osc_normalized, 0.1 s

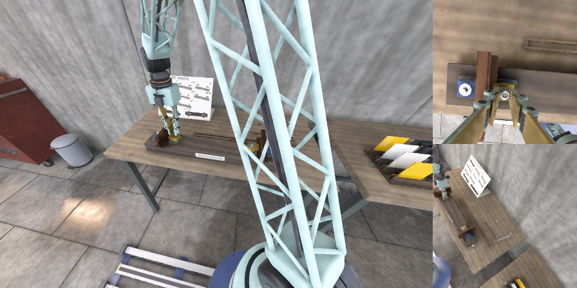R 734 188 135, 0 0 -100, -56 -83 0, 23. Base. Head -20 42. Camera 59 182 597, 70 -25 -66, -34 -94 0

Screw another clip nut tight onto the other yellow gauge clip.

[0.000, 0.000, 0.000, 0.000, 0.001, 0.013, 0.91, 0.000, 0.000, 0.000, 0.000, 0.000]
